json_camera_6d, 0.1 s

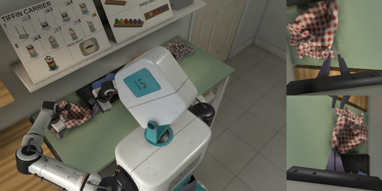R -279 100 1427, -41 54 74, -54 -79 27, 2. L -452 207 1338, -11 58 81, 73 60 -33, 29. Base. Camera 1942, 0 -67 -74
{"right": {"position": [-0.279, 0.100, 1.427], "rotation": [-0.731, 0.288, -0.619, -0.544, -0.793, 0.273], "gripper": 0.002}, "left": {"position": [-0.452, 0.207, 1.338], "rotation": [0.674, -0.555, 0.487, 0.730, 0.599, -0.328], "gripper": 0.029}, "base": [0.000, 0.000, 0.000]}

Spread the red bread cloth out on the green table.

{"right": {"position": [-0.278, 0.100, 1.427], "rotation": [-0.732, 0.288, -0.618, -0.543, -0.794, 0.273], "gripper": 0.000}, "left": {"position": [-0.453, 0.207, 1.340], "rotation": [0.674, -0.555, 0.487, 0.731, 0.596, -0.333], "gripper": 0.029}, "base": [0.000, 0.000, 0.000]}
